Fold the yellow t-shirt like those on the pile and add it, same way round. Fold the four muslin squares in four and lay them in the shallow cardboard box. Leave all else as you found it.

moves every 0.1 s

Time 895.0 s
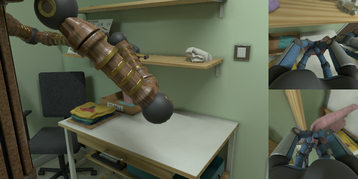C515 R496550578521550584412547495006t500487675i510501673m501512674r490497673e516565435 L478550591575550543563428473004t500512675i510503673m498488674r488500675e338508617

L498499501
hold
hold
hold
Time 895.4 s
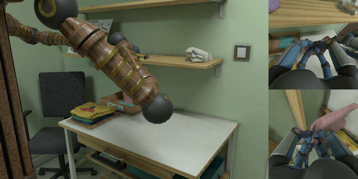C515 R496550578521550584412547495006t500487675i510501673m501512674r490497674e516565435 L478550591575550543563428473004t500512675i510503673m498488674r488500675e337508617

hold
hold
hold
hold
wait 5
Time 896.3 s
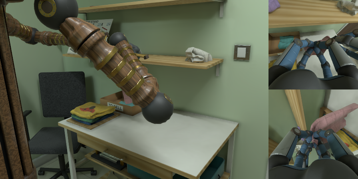C515 R496550578521550584412547495006t500487675i510501673m501512674r490497674e516565435 L478550591575550543564428473004t500512675i510503673m498488674r488500675e337508617

R499499498500501500500 L498499501499501499500
R498499499499503499500 L497499501498502499500
R497500501497505498500 L496500502498503498500
R496500501497506497500e498502522 L496500503498505497500e479503498
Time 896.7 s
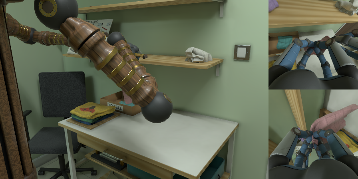C515 R495550578526551582412548497006t500487675i510501673m501512674r490497673e516566439 L477550592577550539561426473004t500512675i510503673m498488674r488500675e333508617

R495500502497506497500e498501523 L495500504497506497500e477501497
R495499502497506497500e499498524 L495499503496506498500e478497498
R495499501497506497500e499497524 L496498503497506498500e480496498
R496500501496507497500e499497525 L496499503497506497500e480496497
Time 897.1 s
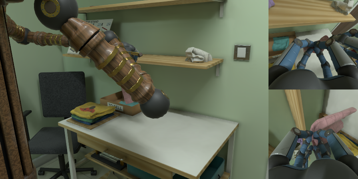C515 R494550579536553577415552503006t500487675i510501673m501512674r490497673e515566449 L476550593582548530556423471004t500512675i510503673m498488675r488500675e324507616

R496499502496507497500 L496499502497506497500e482496497
R495499502497506497500 L496499502497506497500e483496497
R496499501497506497500 L496499502497505497500e485495498
R497499501498505498500 L497499501497504498500e489494499
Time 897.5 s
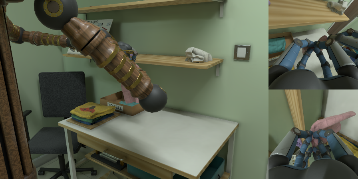C515 R492550580545555570418556509006t500487675i510501673m501512674r490497673e514564459 L474550594586546521550419469004t500512674i511503673m498488675r488500675e316505614

R498499500498504498500 L498499500498504498500
R498499499 L499499499499503499500
R499499499500501499500 L499499499
R500500499500501500500
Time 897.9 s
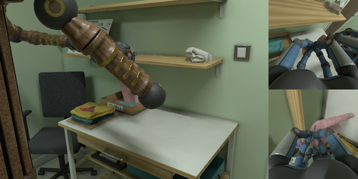C515 R492550580549555567419558511006t500486675i510501673m501512674r490497673e514563463 L474550594588545517548418469004t500512674i511503673m498488675r488500675e314504614

hold
hold
R500499498
hold
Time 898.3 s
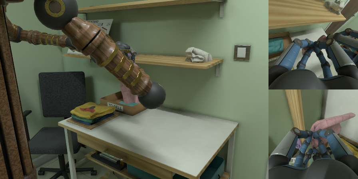C515 R492550581549556567419558511006t500486675i510501673m501512674r490497673e513563464 L474550595588545517548418469004t500512674i511503673m498488675r488500675e314504614

R501499497
L501499498
hold
hold
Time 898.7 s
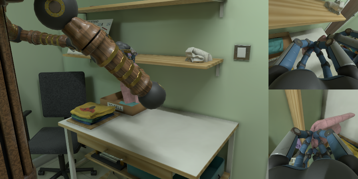C515 R492550580549556567419558511006t500486675i510501673m501512674r490497673e514563463 L474550594588545517548418469004t500512674i511503673m498488675r488500675e314504614

hold
hold
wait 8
R495500502 L495499502
R489500507501499500500 L489500507
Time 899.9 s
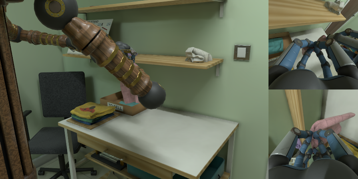C515 R491550581549556567419558511006t500486675i510501673m501512674r490497673e513563464 L473550595588545517548418469004t500512674i511503673m498488675r488500675e313503614

R483499513501498500500 L483500513501499500500
R478499517501498500500 L479499516501498500500
R477499518501498501500 L478500517
R479499517502498501500 L479500517501499500500
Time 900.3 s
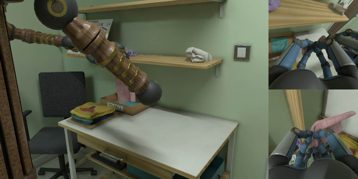C515 R482550588547556569419557509006t500486675i510501673m501512674r490497673e510562473 L464550602587545519549418470004t500512674i511503673m498488675r488500675e303500611

R480498517 L480499517502499501500e480491493
R482499517501499500500 L482499516501499501500e482492493
R482499516501498500500 L483500516501498500500e484491494
R483499516502498501500 L483501516501498501500e486489495
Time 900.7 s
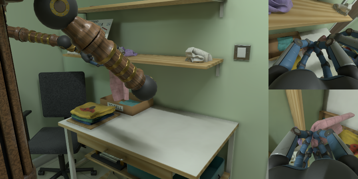C515 R474550596546555570418557509006t500486675i510501673m501512674r490497673e507560482 L456550610587545522550419469004t500512674i511503673m498488675r488500675e294496607

R484499516502498501500 L484500515501499501500
R485499515502497501500 L485500515502499501500
R486499515 L486501514502498500500
R487499515501498500500 L487501514501498500500
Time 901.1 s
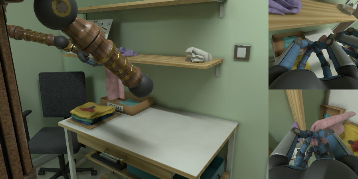C515 R466550604543554573417556508006t500486675i510501673m501512674r490497673e503559489 L449551618586545525551420469004t500512674i511503673m498488675r488500675e288492604

R487499514502498500500 L487500514501499501500
R488500514502498501500 L488501515501498501500
R490502515502498500500 L489503515502498500500
R490504516503497500500 L490506516503498500500
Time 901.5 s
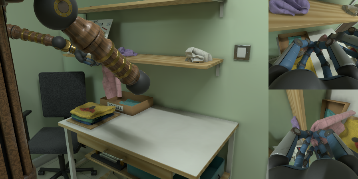C515 R461551612541552575417555507006t500486675i510501673m501512674r490497673e500557494 L443552625585545527552421469004t500512674i511503673m498488675r488500675e284490602

R492508518504497500500 L491511517503497500500
R494513519504497500500 L493515518503497499500
R496517518504496499500 L497518518504497499500e499530495
R500518516504496499500 L500519517504496500500e502532496
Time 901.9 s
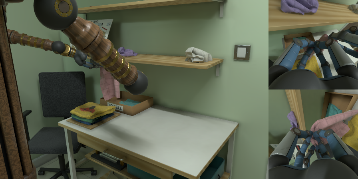C515 R457556621538548579417556506006t500487675i510501673m501512674r490497673e499558494 L440559634584543533553422467004t500512674i511503673m498488675r488500675e281498600

R505518512504497499500 L504519513504497499500
R509518510504498499500 L508518511504498498500
R510518510505498498500i477499484 L509519510504498498500
R511518510505498498500 L510519510505498498500
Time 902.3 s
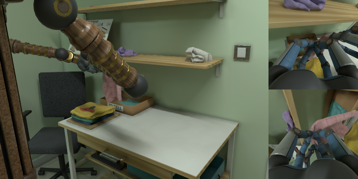C515 R460564628536542583418557507006t500487675i510501673m501512674r490497673e499561491 L443568640584539538553423464004t500512674i511503673m498488675r488499675e284513598

R511519510505498498500 L510519511505498497500
R511519510505498497500 L510519511505498497500
R511519510 L510519511504498498500
R511518510503499498500 L510519511503499498500e515521498
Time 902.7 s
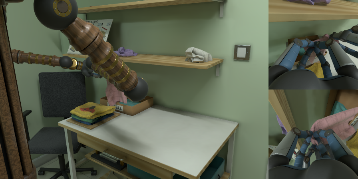C515 R465573633536536586420559508006t500487675i510501673m501512674r490497673e498563488 L447576646584533542551423460004t500512674i511503673m498488675r488499675e289529594

R511518511503500498500 L510518512e515518499
R512519511503500498500 L510518512502500499500e515523496
R511518511 L510518512503499498500e516525494
R512517511502500499500 L511517512503499498500e517524494
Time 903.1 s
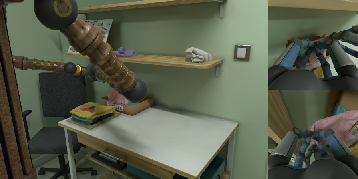C515 R469582640537532587422561510006t500487675i510501673m501512674r490497673e497564488 L452585652585530544549423458004t500512674i511503673m498488675r488499675e295538592

R513515512502500499500 L511516512e519520496
R513515512502499499500 L512515513501500499500
R513514513 L513513514
R514514514 L512514515
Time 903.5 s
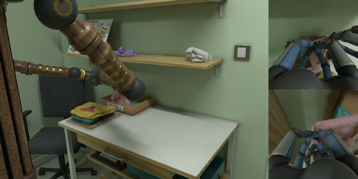C515 R475589646537530588422562511006t500487675i510501673m501512674r490497673e495564490 L457592659586528544547423456004t500512674i511503673m498488675r488499675e303545591

R514512515501500500500 L513512515501499500500
R514511515 L514511515
R515509515 L514509516
R515507516 L514507516
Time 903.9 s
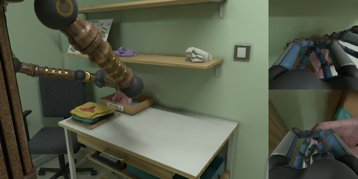C515 R480595654537529588423562512006t500487675i510501673m501512674r490497673e493561495 L463598666585528544547424456004t500512674i511503673m498488675r488499675e312549593

R516505516 L514505517
R516504517499500500500e498485519 L515505517
R516503517e498484521 L515504518
R516503517 L515503518
